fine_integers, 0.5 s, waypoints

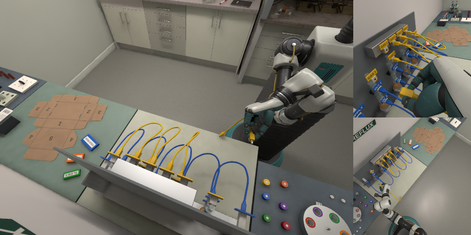R 577 -292 1199, 70 4 -72, 14 -99 8, 4, tips 17 33 124, 16 59 125, 7 45 62, -10 43 56, -22 42 51. Base. Camera 902 -415 1679, -52 -24 -82, -37 93 -4
57733,-29204,119925,28799,2539,11733,366,1719,3317,12399,1577,5858,12498,672,4508,6228,-1016,4301,5555,-2198,4187,5058,0,0,0

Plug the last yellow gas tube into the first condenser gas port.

66961,-33784,112158,29603,46,9866,0,1903,5618,11571,1980,3658,11591,669,4506,6198,-1063,4272,5587,-2159,4188,5060,5,-12,1
